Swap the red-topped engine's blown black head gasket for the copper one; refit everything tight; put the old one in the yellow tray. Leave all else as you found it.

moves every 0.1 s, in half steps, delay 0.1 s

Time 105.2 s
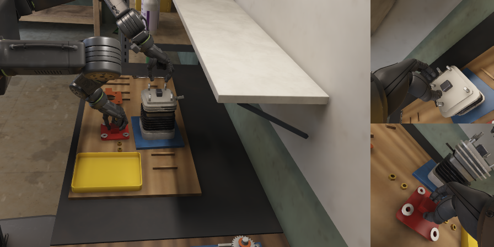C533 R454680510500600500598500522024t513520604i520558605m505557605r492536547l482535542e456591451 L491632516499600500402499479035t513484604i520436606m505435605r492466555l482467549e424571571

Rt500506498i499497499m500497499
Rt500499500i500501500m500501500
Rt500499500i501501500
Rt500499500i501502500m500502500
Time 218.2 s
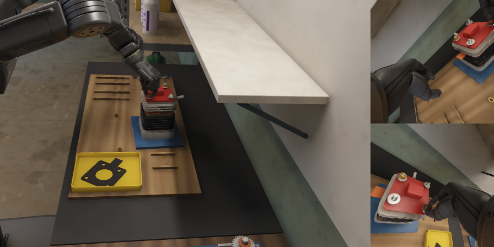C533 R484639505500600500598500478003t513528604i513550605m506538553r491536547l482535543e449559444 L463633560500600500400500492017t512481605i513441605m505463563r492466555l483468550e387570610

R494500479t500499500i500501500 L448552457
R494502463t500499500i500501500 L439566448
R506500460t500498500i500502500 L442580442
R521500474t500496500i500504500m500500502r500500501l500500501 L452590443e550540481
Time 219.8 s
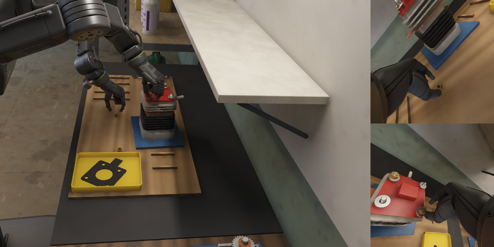C533 R487639506499600499597501477013t500521603i513556605m505537562r492534554l482533550e450561447 L450677538500600500400500492017t512481605i513441605m505463563r492466555l483468550e407595600

R447498487t515506501
R461498430t504502500
R502498420
R535500447t499500500
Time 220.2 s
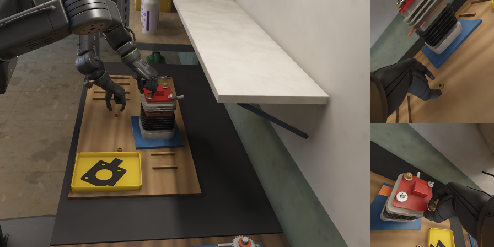C533 R481639504500600500598500478012t514523604i513561606m505536562r492534555l482533550e449558441 L450677540500600499400500492017t512481605i513441605m505463563r492466555l483468550e407595600

R547498515
R535500572e507522569
R494502580e499510572
R457500550
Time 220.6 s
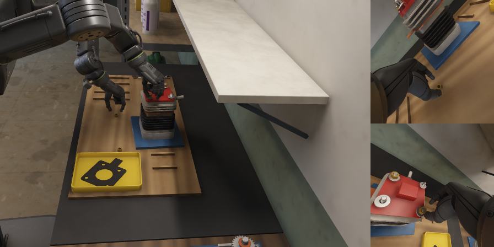C533 R487639506499600500597501477016t502517604i513556605m506536562r492534555l482533550e450561447 L450677538500600500400500492017t512481605i513441605m505463563r492466555l483468550e407595600

R447498485t510507500
R461498428t502502500
R502498418
R536500445e504504464
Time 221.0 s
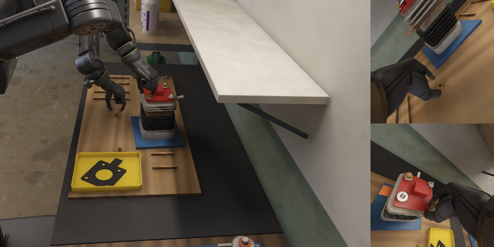C533 R481639504500600500598500478013t513523605i514561606m506536562r492534555l482533550e449558441 L450677539500600499400500492017t512481605i513441605m505463563r492466555l483468550e407595600

R547498515e508514525
R535500572e507522569
R494500580
R457500550
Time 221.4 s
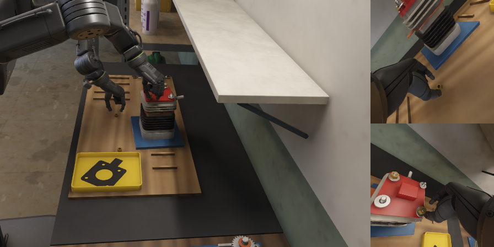C533 R487639507499600500597501478015t501518604i513556605m506536562r492534555l482533550e449561447 L450677538500600500400500492017t512481605i513441605m505463563r492466555l483468550e407595600

R447500487t514506500
R461498430t504502500
R502498420t500501500e498488438
R536500441t499500500e502502464
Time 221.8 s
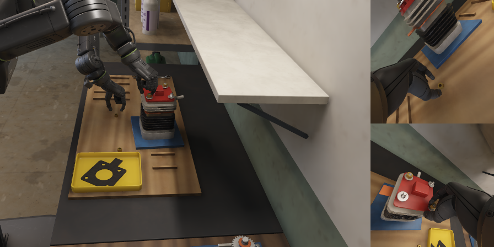C533 R481640505500600500598500478013t514523605i514561606m505536562r492534555l482533550e449558441 L450677540500600499400500492017t512481605i513441605m505463563r492466555l483468550e407595600

R547498511i499497499e506514525
R535498570
R494500580
R457498552
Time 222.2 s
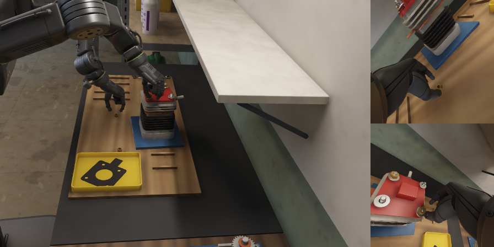C533 R487640507499600500597501478016t502517604i513555605m506536562r492534555l482533550e449561447 L450677538500600500400500492017t512481605i513441605m505463563r492466555l483468550e407595600

R447500487t513507500
R457498431t503502500e494478443
R475498425
R483500450t499500500
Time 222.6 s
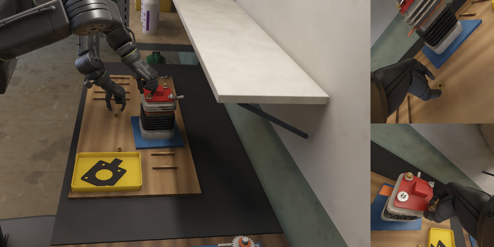C533 R480640505500600500598500478013t514523604i513562606m506536562r492534555l482533550e448557442 L450677540500600499400500492017t512481605i513441605m505463563r492466555l483468550e407595600

Rt499500500
Ri500499500
hold
hold
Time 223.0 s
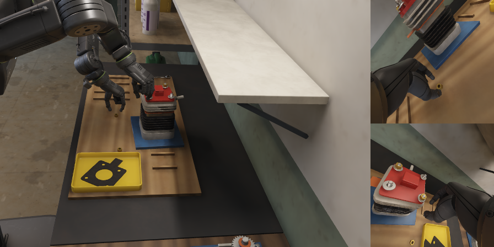C533 R479640501500600500597500478010t513523605i513556605m506536562r492534555l482533550e448557440 L450677539500600500400500492017t512481605i513441605m505463563r492466555l483468550e407595600

hold
hold
hold
hold
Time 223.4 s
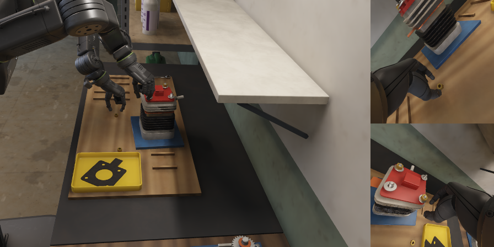C533 R479640501499600500597501478010t513523605i513556605m506536562r492534555l482533550e448557440 L450677539500600500400500492017t512481605i513441605m505463563r492466555l483468550e407595600

hold
R527500491 L500498498
R551500493
R555500528
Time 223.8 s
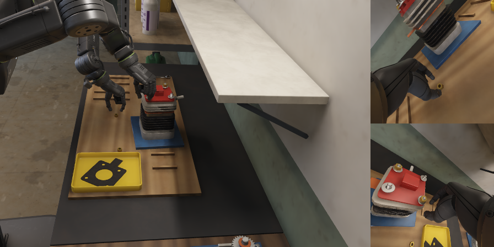C533 R485640500499600500597501477010t513523605i513556605m506536562r492534555l482533550e449558440 L450677538500600500400500492017t512481605i513441605m505463563r492466555l483468550e407595600

R535498568e507522567
R491498565e500508562
R452498535e495494532
R445498484t514506500e494482483
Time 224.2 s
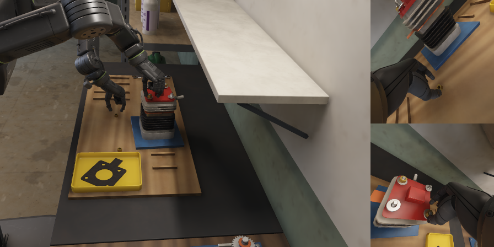C533 R484640509499600500597501478012t510521605i513556605m506536562r492534555l482533550e449560448 L450677538500600500400500492017t512481605i513441605m505463563r492466555l483468550e408595599

R462500442t504502500e495482449
R506498440t501501500e499494452
R540500466t499500500i499493499e506510481
R550498521
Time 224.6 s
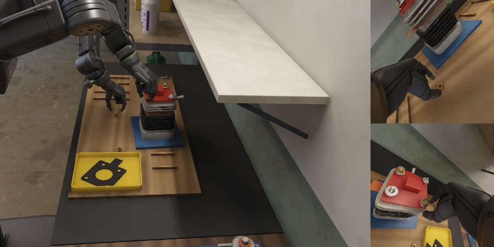C533 R483640501500600500597501478010t514523604i513556605m506536562r492534555l482533550e449558441 L450677538500600500400500492017t512481605i513441605m505463563r492466555l483468550e407595600

R534500562i500499500
R488500559
R453500531t511502501
R445500482t515506501e492480483
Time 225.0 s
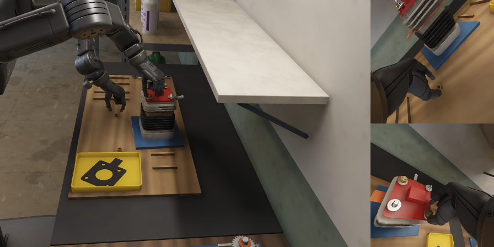C533 R484640509499600500597501478012t510521605i513555605m506536562r492534555l482533550e449560448 L450677538500600500400500492017t512481605i513441605m505463563r492466555l483468550e408595599

R460500440t504502500e493478451
R490498437t500501500e497488453 L496498496
R513502453
R518502480i497497499
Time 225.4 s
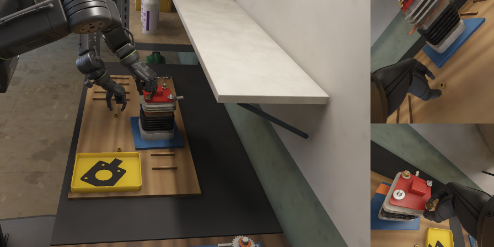C533 R482640502500600500598500478011t513523605i514556606m506536562r492534555l482533550e449557441 L450677540500600499400500492017t512481605i513440606m505463562r492466555l482468550e408595600

R515498514t499500500i499499500
R509500531
R503500526
R501500512
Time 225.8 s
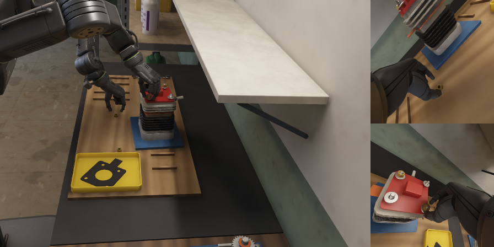C533 R484640505499600500597501478010t513523605i513556606m506536562r492534555l482533550e449559444 L451677539500600500400500492017t512481605i513440606m505463562r492466555l482468550e407595599

hold
hold
hold
hold
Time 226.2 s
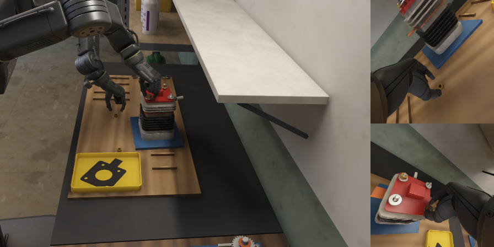C533 R484640505499600500597500478010t513523605i513556606m506536562r492534555l482533550e449559444 L450677538500600500400500492017t512481605i513440606m505463562r492466555l482468550e407595600

hold
R498498500
hold
R496498498500492500500
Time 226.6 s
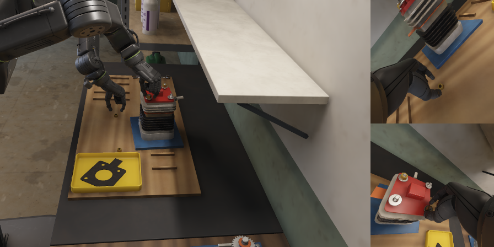C533 R484640505499600500598501478010t513523605i513556606m506536562r492534555l482533550e449559444 L450677539500600500400500492017t512481605i513440606m505463562r492466555l482468550e407595600

R496498498500478500500
R498498496500460500500
R498498496500440500500e499498452
R496500496500428500500e503512434
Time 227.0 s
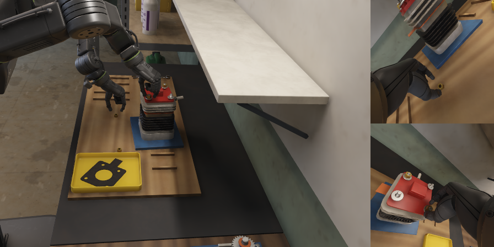C533 R484640505499600499600501500010t513523605i513556606m506536562r492534555l482533550e449559439 L450677539500600500400500492017t512481605i513440606m505463562r492466555l482468550e407595600

R496498496502424500500
R496498496502434500500
R498498496502450498500
R498498498500470498500t500505500i500494500
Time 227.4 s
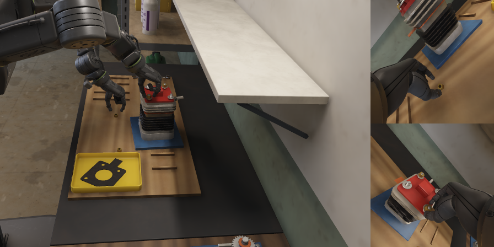C533 R484640504500600500590500543010t513523605i513556606m506536562r492534555l482533550e449561428 L450677538500600500400500492017t512481605i513440606m505463562r492466555l482468550e407595600

R498500498500486500500
Rt500505500i501494500
Rt500501500i501493500
R498498500t500504499i501495499
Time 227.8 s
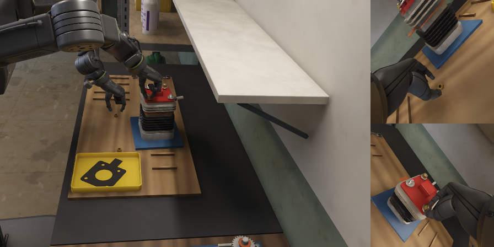C533 R484640504500600500589500546004t513526605i513550607m506536562r492534555l482533550e449562427 L450677539500600500400500492017t512481605i513440606m505463562r492466555l482468550e407595600

Rt501512496i502488495m500500498r500500499l501500499
Rt502519493i503482492m500500497r500500498l501500498
Rt502521492i503481491
R496498500500506500500m500500497r500500498l501500498
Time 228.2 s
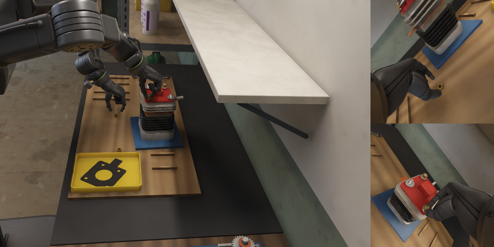C533 R484640504500600500589500546002t513528604i514549606m506537560r492534553l482533548e449562427 L450677538500600500400500492017t512481605i513440606m505463562r492466555l482468550e407595600

R496498500500518500500i503481491m500500497r500500498l501500498
R496498500500536500500r500500498
R496498502500554500500t503520492m500500497r500500498l500500498
R498498500500566500500
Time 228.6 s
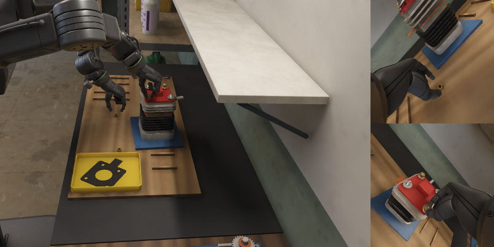C533 R484640505499600500596501528002t510528604i513549605m506537557r492534551l483533546e450562430 L450677539500600500400500492017t512481605i513440606m505463562r492466555l482468550e407595600

R498498498500572500500t507520493m500500497r500500498l500500498
R498498496500574498500e502496564
R496498498498574498500t509520492i503482492m500501498r500500498l500501499e492482576
R496498498498572500500e490484575
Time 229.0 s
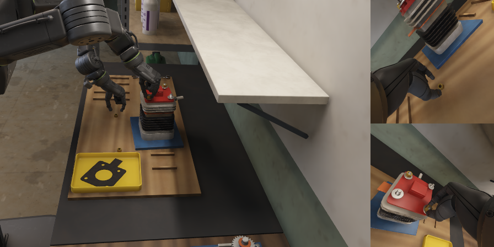C533 R484640505499600500598501482002t508528604i515548605m506537554r492534549l482533544e450561441 L450677539500600500400500492017t512481605i513440606m505463562r492466555l482468550e407595600

R496498498500568500500t510520492r500501498l500501499e491492567
R498498500500556500500t511519493i499481492e490494559
R500498500500542500500i498480491l500501499e489492547
R498498500500526500500t514519493i499480491r499501499
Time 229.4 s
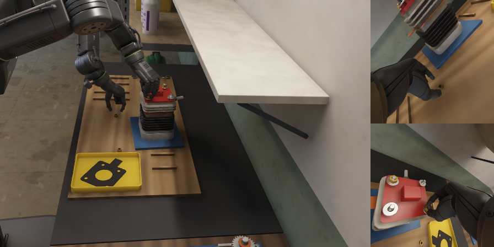C533 R484640505499600500585501448002t507529604i514548606m506538553r492535547l482534543e448559452 L450677539500600500400500492017t512481605i513440606m505463562r492466555l482468550e407595600

R496498498i503482492
Rt509511497i502491496
Rt500501500i501500500r501499500
Rt500499500i501501500
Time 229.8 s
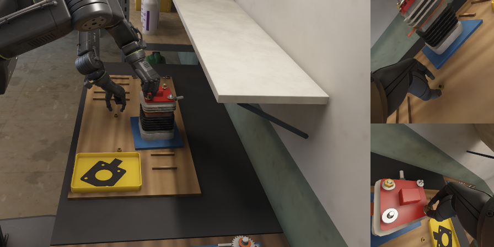C533 R484640504500600500583500444003t507528604i514550606m506538553r491535547l482535543e448558453 L450677538500600500400500492017t512481605i513440606m505463562r492466555l482468550e407595600

Ri500501500
Rt500498500i500501500
Rt500497500i499501500
Rt503495500i499505499m500499503r499500503l500500502
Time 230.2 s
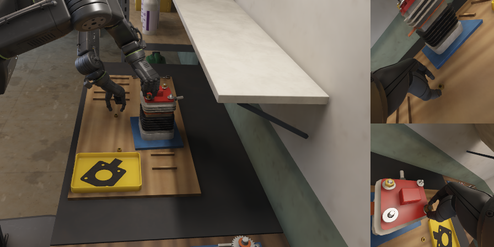C533 R483640505499600500583501444007t507525604i514552606m506538553r492534547l482535543e448558454 L450677539500600500400500492017t512481605i513440606m505463562r492466555l482468550e407595600

Rt504497500i499505499m500498504r500499503l500499503
Rt504499500i499503499m500499506r500499506l500498505
Rt503500500
Ri500499500m500500504l500500503
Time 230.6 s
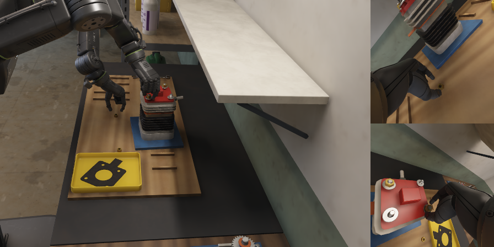C533 R483640505499600500583501444011t511523604i513556605m506536559r492533553l482533548e448558454 L450677539500600500400500492017t512481605i513440606m505463562r492466555l482468550e407595600

Rt502500500m499501503r499501503l501500501
Rm500500502l501500502
Rm500500502
Rm500500501l500500501
hold
R498486496t500496500i500504500e494490501 L498506498500502500500t501498500i500502500
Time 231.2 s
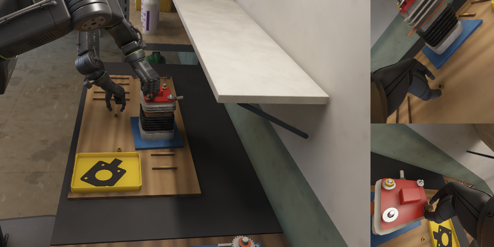C533 R483640505499600500583501444010t513523604i513556605m505536562r491534556l482533550e448558454 L450677539500600500400500492017t512481605i513440606m505463562r492466555l482468550e407595600

R499466490500496500500e487474493 L500518500500504500500e494524501
R498458478500488500500 L500528500t500498500e492536503
R496468461500474500500 L498530500e496534498
R497482445500462500500 L498522498t500494500i500506500
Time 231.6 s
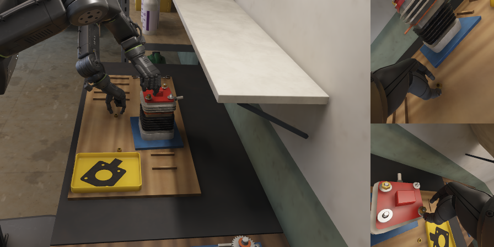C533 R483634502499600500586501450016t513519604i513559605m505536562r491534556l482533550e445553449 L451681539500600500400500493014t513479605i513442606m505463562r492466555l482468550e406600600

R498492436500458500500 L498512498
R499496434500456500500 Lt500495500i500506500
R497498435500456500500 Lt500495500i501507500
R496498437500456500500e493516395 Lt500495500i501508500
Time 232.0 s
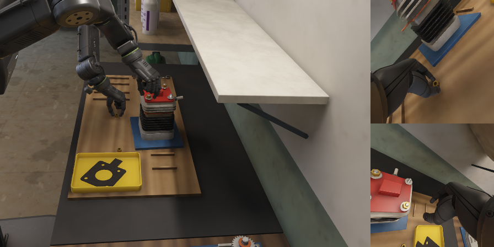C533 R483633490500600500597500475016t513519604i513559605m505536562r491534556l482533550e444550432 L451682539501600500400500493006t513473605i513446606m505463562r492466555l482468550e406601600

R496496437500456500500e494536381 Lt500495500i501509499
R498498436500456500500e492556377 Lt500498499i501507498
R499498434500456500500e483564372 Lt500494498i501511497m500500499r500500499
R498498436500456500500e474570379 L496498500t501488496i502514495m500500497r500500498l500500498
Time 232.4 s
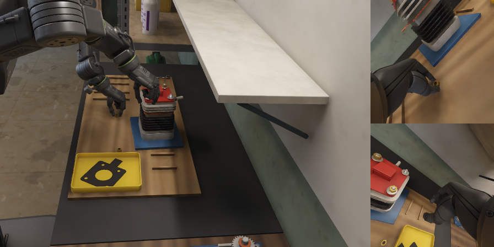C533 R483633477499600500600501507016t513519604i513559605m505536562r491534556l482533550e442558410 L451682539501600500400501493003t513472605i513449607m505463562r492466555l482468550e406601600

R498496436500456500500e465572388 L496486500t501486495i502515494r500500497
R498496439500460500500e461562408 L498476500m500500497l501500498
R497498447500466500500 L498468500i502513495m500500497r500500498l501500498
R498498464500476500500 L498474500r500500498
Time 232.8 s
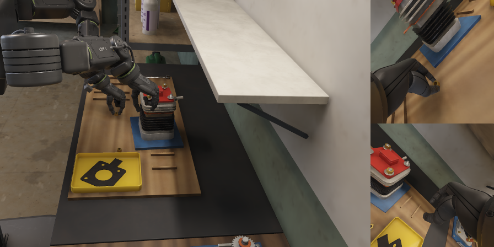C533 R483633467499600500596500529016t513519604i513559605m505536562r491534556l482533550e435569391 L451679538500600500400500493002t513471605i513450606m505463559r492466552l483468548e406599601

hold
Lm500500497r500500498l500500498
hold
Lt502487496r500500498l500500498
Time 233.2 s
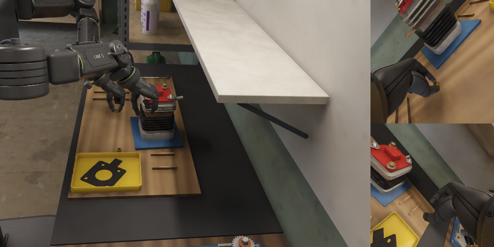C533 R484633465499600500594501534016t513519604i513559605m505536562r491534556l482533550e433571389 L451677539500600500400500493002t512471605i513450606m505463556r492467550l483468545e406598601

Lm500500498r500499498l500499498
R496498500
hold
hold
Lm500499499r499499499l500499499
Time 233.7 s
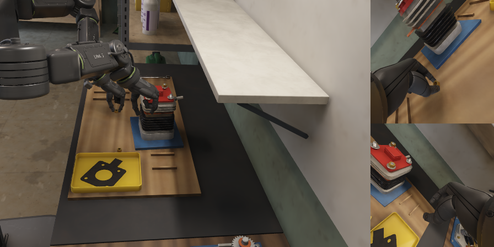C533 R483633465499600500594501534016t513519604i513559605m505536562r491534556l482533550e433571389 L451677539500600500400500493003t513472605i513450606m505462553r491465547l482466543e406598601

R498500502 L498500502
hold
hold
L498498502
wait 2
L500476500
L502448500
Re502500502 L504416500e491444509
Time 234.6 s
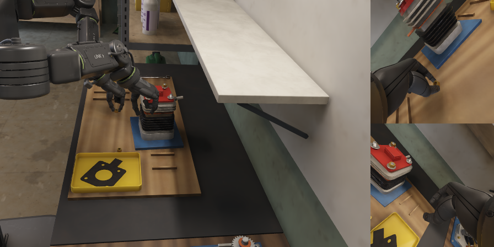C533 R484633465499600500594501534016t513519604i513559605m505536562r491534556l482533550e433571389 L451674539500600500400500493003t513472605i513450606m505462553r491465547l482466543e405595602

L506394503e487428509
L506384503
L508380501
L508378501
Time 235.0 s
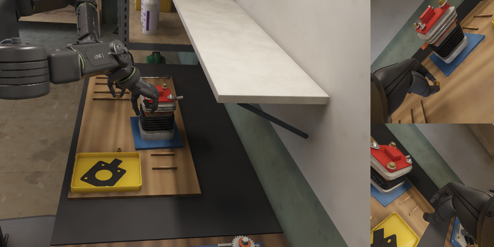C533 R483633465499600500594501534016t513519604i513559605m505536562r491534556l482533550e433571389 L452654539500600500400500493003t513472605i513450606m505462553r491465547l482466543e402583604

L512382499e480428498
L521398492500496500500e498440484
L532418483500488500500e517448472
R498498500 L543446476502476500500e539454454
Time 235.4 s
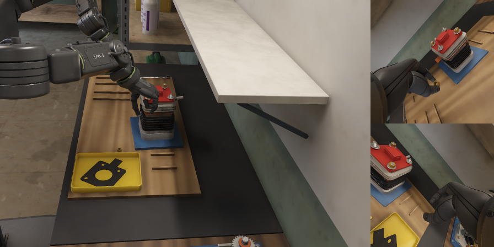C533 R483633466499600500594501534016t513519604i513559605m505536562r491534556l482533550e434571389 L455636539500600500400500492003t513472605i513450606m505462553r491465547l482466543e400571602

L549468471500466500500e553450433
L554486465500460500500e559446417
L558496462500460500500e560446404
L560500460500458498500e557450393
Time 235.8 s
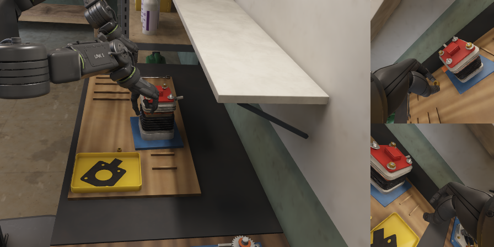C533 R484633466499600500594501534016t513519604i513559605m505536562r491534556l482533550e434571389 L465631533499600500404499471003t513472605i513450606m505462553r491465547l482466543e410562589

L562502460500458498500e553460389
L560504460500458498500e549476392
L556506461500462498500e544494402
L541516474500472498500e535510431
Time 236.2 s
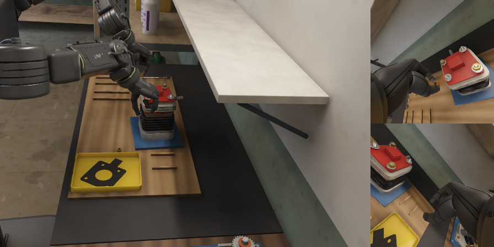C533 R483633465499600500594501534016t513519604i513559605m505536562r491534556l482533550e433571389 L477632526499600500415499447003t513472605i513450606m505462553r491465547l482466543e419556569

L522524486
L506520497
hold
hold
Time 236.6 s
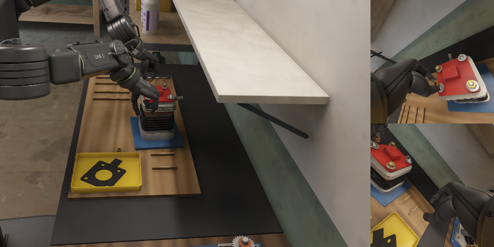C533 R484633465499600500594501534016t513519604i513559605m505536562r491534556l482533550e434570389 L481635523500600500420500440003t513472605i513450606m505462553r491465547l482466543e422558565

hold
hold
hold
L497502506
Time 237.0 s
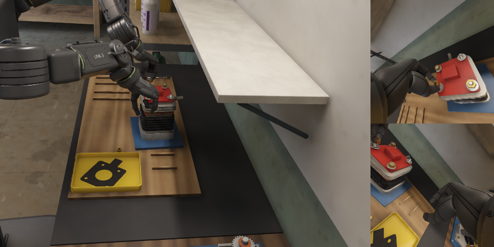C533 R483633465499600500594501534016t513519604i513559605m505536562r491534556l482533550e433571389 L481635523500600500420500440003t513472605i513450606m505462553r491465547l482466543e422558565

L497504510
L495506512
L495508512
L495510508
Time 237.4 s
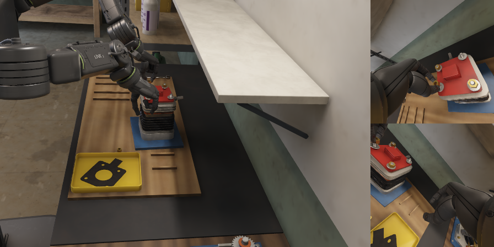C533 R483633465499600500594501534016t513519604i513559605m505536562r491534556l482533550e433571389 L481636524500600500420500440003t513472605i513450606m505462553r491465547l482466543e422559566

L498512504
L498512502
L498512502t501486495i502512496r500499499l500499500
L498508504
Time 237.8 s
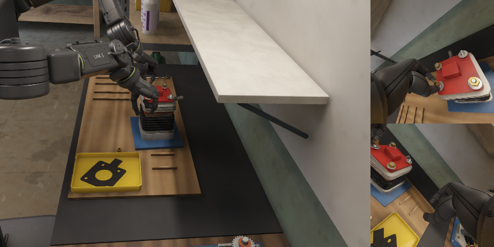C533 R483633465499600500594501534016t513519604i513559605m505536562r491534556l482533550e433571389 L481639524500600500420500440003t513472605i513450606m505462553r491465547l482466543e423560566

hold
L498500502
L498498504
hold
L498500504
hold
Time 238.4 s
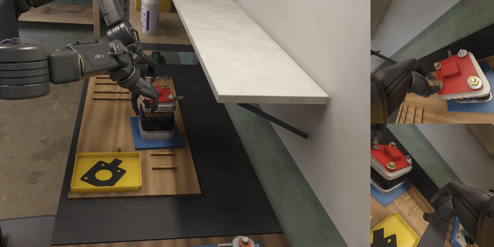C533 R483633465499600500594501534016t513519604i513559605m505536562r491534556l482533550e434570389 L481639524500600500420500440003t513472605i513451606m505462553r491464547l482465543e423560566

hold
R478512514 Lt501487496i502510497
R457530526 L497500506500498500500t501494499i501505499
R436550540 L488502517t500501500i499500500
R425562547 L477504526i500499500
